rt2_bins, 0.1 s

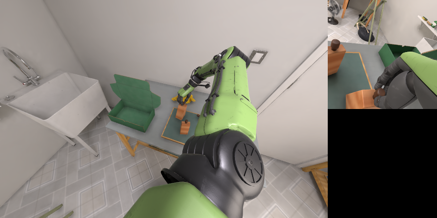R 359 -560 169, 0 0 -100, 43 90 0, 9, tips 15 34 124, 25 59 126, 6 57 125, -10 42 57. Base. Head -49 49. Camera 102 -60 722, 43 -49 -75, -75 -66 0

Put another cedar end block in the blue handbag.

0 128 128 138 128 128 128 255 128 129 128 128 128 128 128 128 128 128 128 128 128 128 128 128 128
